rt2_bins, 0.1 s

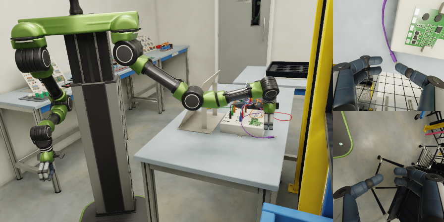R 257 -219 778, 55 1 -84, 84 0 55, 20, tips 0 -19 129, 12 18 130, -12 18 131. L 213 873 921, 7 2 -100, -89 46 -5, 25, tips 0 22 130, 12 -20 130, -12 -20 131. Base. Camera 1354 317 1505, -93 5 -36, 8 99 -7

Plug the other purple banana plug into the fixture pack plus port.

0 128 128 128 128 128 128 214 128 128 128 128 128 128 128 128 128 128 128 127 129 128 128 205 128 128 128 128 128 128 128 128 128 128 128 128
